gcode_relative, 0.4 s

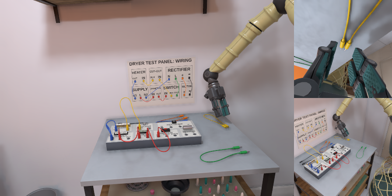R 563 -395 73, -47 29 -84, -52 -85 -1, 34. Camera 176 597 499, 66 -68 -30, -73 -68 -6

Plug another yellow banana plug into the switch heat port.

G91 G1 X4.6 Y6.8 Z-28.8 A0.1 B0.1 C3.7 S12.3
